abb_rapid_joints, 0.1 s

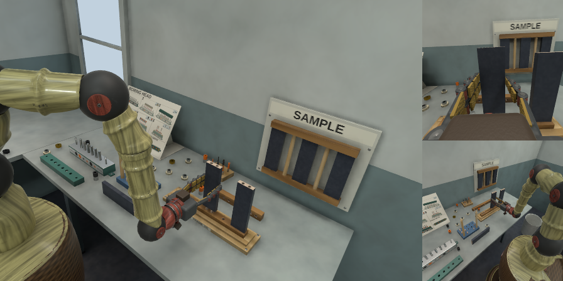R joints 53 16 66 90 -42 -84 5, 536 -368 178, 98 -20 0, -20 -98 0, 61. Torso joints 250. Base. Camera -219 -688 812, 80 35 -48, 44 -89 9
MoveAbsJ [53.4,16.1,66.2,89.8,-42.2,-84.1,5.2], vmax, fine, tool0;
g_MoveTo 61.1;
Set_torso [249.7];
Set_base [0.0,0.0,0.0];

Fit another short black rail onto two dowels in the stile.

MoveAbsJ [53.4,16.8,66.3,89.2,-42.2,-84.4,5.0], vmax, fine, tool0;
g_MoveTo 51.7;
